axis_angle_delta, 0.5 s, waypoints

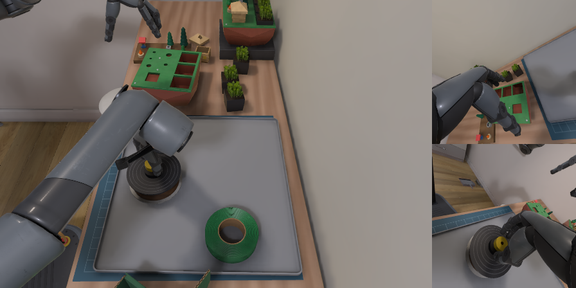R 553 -81 88, 0 -1 -100, -24 97 -1, 43, tips 17 17 124, 26 76 125, 6 77 125, -15 76 121. L 571 197 251, 0 0 -100, -100 0 0, 96, tips 17 13 122, 29 -106 123, 6 -107 125, -18 -107 121. Camera 565 -545 670, 19 62 -76, 96 -28 2

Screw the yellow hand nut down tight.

right position: -0.1 0.1 0.0; rotation: 0.00 0.01 1.00 59.5; gripper: 4.3; thumb: 0.0 0.0 0.0; index: 0.0 0.0 0.0; middle: 0.0 0.0 0.0; ring: 0.0 -0.1 0.0
left position: 0.0 0.0 0.0; rotation: -0.91 0.41 -0.10 0.1
